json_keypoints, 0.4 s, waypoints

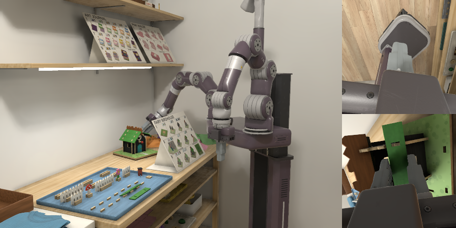R 352 -650 127, 75 0 -66, -62 -34 -71, 27. L 299 299 194, 0 0 -100, 48 -88 0, 0. Base. Camera 929 1461 550, -34 -93 -14, -94 34 -1
{"right": {"points": [262.2, -649.7, 206.5, 366.9, -641.8, 143.9, 337.8, -657.5, 110.7]}, "left": {"points": [299.2, 299.1, 313.6, 304.3, 290.1, 193.6, 294.6, 307.6, 193.6]}, "base": [0.0, 0.0, 0.000]}

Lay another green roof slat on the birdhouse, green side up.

{"right": {"points": [269.9, -644.7, 196.0, 366.0, -640.7, 123.5, 353.5, -647.2, 109.3]}, "left": {"points": [299.2, 299.1, 313.6, 304.4, 290.2, 193.6, 294.7, 307.7, 193.6]}, "base": [-0.1, -0.2, 0.000]}
